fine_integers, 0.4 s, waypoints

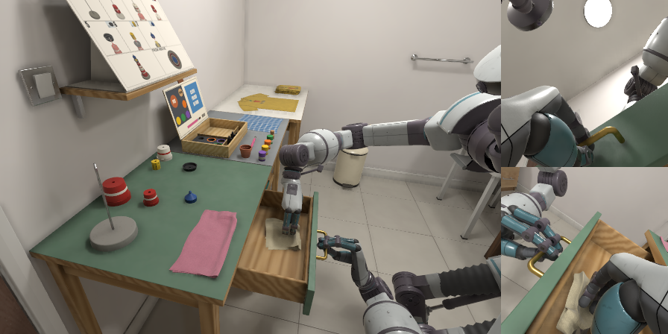R 620 -63 711, -1 0 -100, -1 100 0, 35, tips 21 31 153, 30 85 155, 6 85 155. L 507 11 718, 98 1 18, 18 -1 -98, 0, tips 22 -52 153, 30 -64 154, 7 -60 154. Base. Camera 611 691 1359, 19 -85 -49, -97 -24 3
62010,-6312,71071,167,-31274,-24,3453,2116,3052,15337,2953,8545,15452,575,8544,15472,50732,1066,71808,-10888,10633,-12876,0,2214,-5169,15259,2979,-6389,15414,662,-5995,15400,0,0,0

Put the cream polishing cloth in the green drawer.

62245,-6353,77853,29,-31360,113,3559,2116,2952,15337,2952,8609,15494,575,8644,15472,50208,986,71708,-10865,10664,-12885,0,3114,-7469,14259,2879,-4088,14314,614,-5690,15230,-4,-3,-2
